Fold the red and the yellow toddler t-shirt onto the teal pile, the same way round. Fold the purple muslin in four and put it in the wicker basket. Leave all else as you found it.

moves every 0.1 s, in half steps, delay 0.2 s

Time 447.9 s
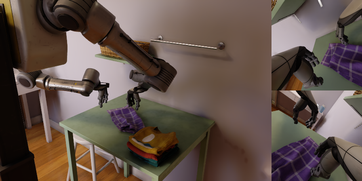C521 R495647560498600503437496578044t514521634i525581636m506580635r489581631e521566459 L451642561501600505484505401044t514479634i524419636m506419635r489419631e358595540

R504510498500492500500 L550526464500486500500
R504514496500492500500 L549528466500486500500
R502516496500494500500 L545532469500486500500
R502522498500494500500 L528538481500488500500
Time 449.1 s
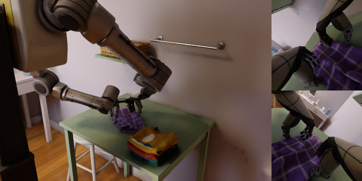C521 R497657559497600503429496570044t514521634i525581636m506580635r489581631e516568464 L469659548500600505506505400044t514479634i524419636m506419635r489419631e383598524

hold
R496498500 L496498500
L496500502
hold
R498496500 L498498500
hold
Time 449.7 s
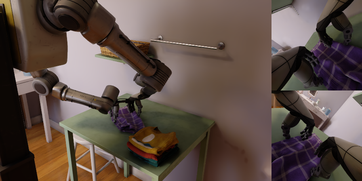C521 R497657559497600503429496570044t514521634i525581636m506580635r489581631e516568464 L469659548500600505506505400044t514479634i524419636m506419635r489419631e383598525

hold
R500508500 L500502500
R500518500 L502504502
R500518500 L502506502
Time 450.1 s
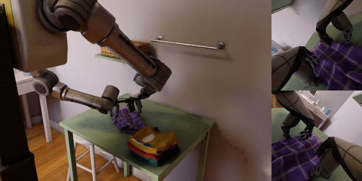C521 R497657560497600503429496570044t514521634i525581636m506580635r489581631e516568464 L469659548500600505506505400044t514479634i524419636m506419635r489419631e383598525

R500514498 L500506500
R498512498 L498506498
R496508498 L498506498
hold
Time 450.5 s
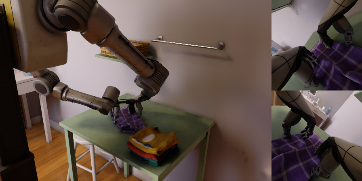C521 R497660560497600503429496570044t514521634i525581636m506580635r489581631e514569466 L470661548500600505506505400044t514479634i524419636m506419635r489419631e384597524

hold
hold
Rt500503501i500496500m500496500r500497500 L496504502t500498500i500505499m500503500r500503500
Rt501504501i500494500m500495500r500496500 L496504504500500500500t501496500i500506499m500505500r500505500
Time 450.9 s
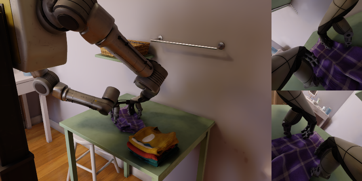C521 R497661560498600503429496570044t514521634i525581636m506580635r489581631e513570466 L470661548500600505506505400043t514479634i524419636m506419635r489419631e384597524

R498502500t501505500i500494500m500495500r500496500 L497504506i500506500m500505500
Rt501506500i500494500m500495500r500496500 L497504508i500504500m500505500r500505500
Rt501506500i500494500m500495500r500496500 L497504508t501497500i500504500m500505500r500505500
Ri500494500m500495500r500496500 L497504508t501497500i500505500m500505500r500505500
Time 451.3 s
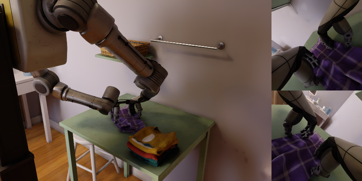C521 R497661560498600503429497570037t514522635i525575636m506576635r489577631e513570467 L470661549500600505506505400037t514477634i524425635m506424635r489423631e384597525

R496502498t501506500i500494500m500495500r500496500 L497504506t501496500m500505500r500505500
Rt501507500i500494500m500495500r500496500 L497504506i500504500m500505500r500505500
R496502500t501507500i500494500m500495500r500496500 L495504507t501496500i500505500m500505500r500505500
Rt501507500i500494500m500495500r500496500 L495504509t501496500i500505500m500505500r500505500
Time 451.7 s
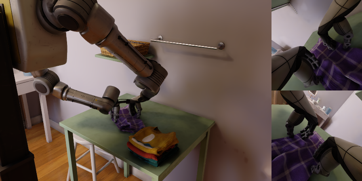C521 R497661560498600503429497570024t515527635i525567636m506569635r489572631e513570467 L470661550500600505506505400028t514475634i524431635m506431635r489430631e384597525

Rt501507500i500493500m500495500r500496500 L495504509t501496500i500505500m500505500r500505500
R496502498t501507500i500493500m500495500r500496500 L497504508t501496500i500505500m500505500r500505500
Rt501507499i500493499m500495499r500496500 L497504506t501495500i500505500m500505500r500505500
R496502498t501507499i500493498m500495499r500496500 L497504506i500505500m500505500r500505500
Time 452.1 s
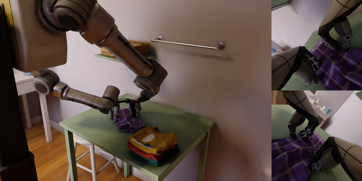C521 R497661560498600503429496570010t516535635i525559636m506562636r489567631e513570467 L469661551500600505506505400019t515472634i524437635m506437635r489437631e384597526

R496502500t501507500m500495500r500496500 L495504507t501495500i500506500m500505500r500505500
R496502500t501505500r500496500 L495504507t501495501i500506500m500505500r500505500
Rt501506500m500495500r500496500 L496504504t501494500i500506499m500505500r500505500
Rt500501499m500494500r500496500 Lt501493500i500505499m500506500r500505500
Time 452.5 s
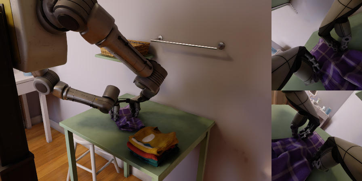C521 R497661561498600503429496570000t517540635i525552635m506557636r489562631e513570467 L469661553500600505506505400010t515469634i525443636m506443636r489443631e384597527

Rt502514496i498496499m500496498r500494500 Lt501492500
Rt503526490i497490496m500493496r500493500 Lt501491498i499503499m500502498
Rt504535485i496485493m499491494 Lt502479493i498509496m500506496
Rt504530485 Lt504469488i496514493m499509495
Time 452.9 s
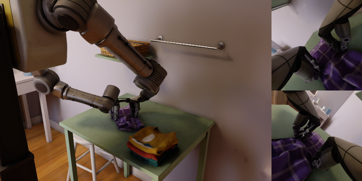C521 R497661561498600503429496570000t517541635i525552635m506554637r489557631e513570467 L469661553500600505506505400002t516466635i525448635m506447636r489448632e384597527

Rt503528486i495482492 Lt504467486i495516492m499510495
Rt503528486 Lt504468487
Rt503527487 Lt504469486m501508496
R498498498t503527487 L496502498t504469486
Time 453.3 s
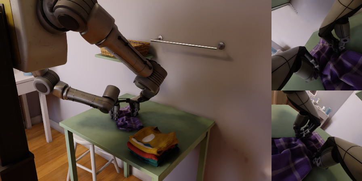C521 R497662561497600503429496570000t518549633i526555636m505550633r489552631e512570467 L469661553500600505506505400000t516462634i526448635m505450634r489449631e384597527

R498492498t503527487 L496496498t504469487
R498486498t503527487 L498492498t504469487
R500480498t503527487 L500484498t504469487
R500476498t503527487e514484502 L500476498t504469487
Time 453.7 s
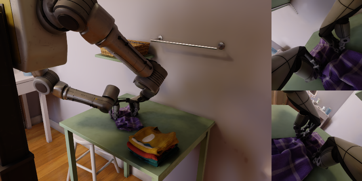C521 R496661561497600503429496570000t518549634i527554636m505550633r489552631e513570467 L469661553500600505506505400000t517461634i526448635m508449635r489449631e383597527

R496470498t503527487e518482502 L500470496t504470487
R498466498t503527487e516486498 L497468494t504470487
R498464500t503527487 L499466494t504470487
R498464500t503527487m500495498 L500466496t504470487e505498510
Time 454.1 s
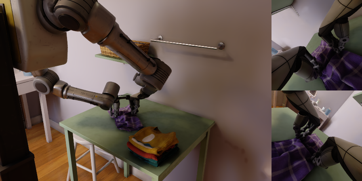C521 R497656560498600503429496570000t518549634i527554636m505549633r489552631e516567465 L469656553500600505506505400000t517461634i526448635m508449635r489449631e383597527

R498472498t499497501i497501500m501505503r500504500 L500472496t504470487
R498480498 L500482498t504470487
L500490498t504470487
Rt500501500i499497499m501503501 Lt504470487
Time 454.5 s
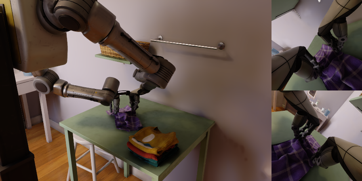C521 R497650560497600503429496570000t518547634i526556636m506551634r489554631e520565463 L470650552500600505506505400000t517461634i526448635m508449635r489449631e383597528

Rt500500499i500497499m500503501 Lt504470487
Ri500498499 Lt504470487
Lt504470487
Rt500502500i499497499m500502501 Lt504470487
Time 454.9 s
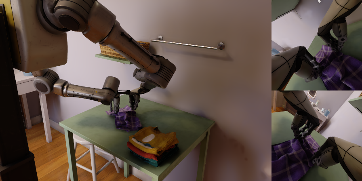C521 R497649560497600503429496570000t518547634i526557636m506552635r489555631e520565463 L470649552500600505506505400000t517461634i526448635m508449635r489449631e383597528

Rt501503499i499496499m500501500 Lt504470487
Ri499497499m500502500 Lt504470487
R496498498t499494500i500505500m500508501r500508501 Lt504470487
R494498497t497481501i502516501m500517503r500519501 Lt504470487
R493498495t495472501i500522500m500527502r500522500 Lt504470487
R493498495t497479500i499515500m500520500r500514499 Lt504470487
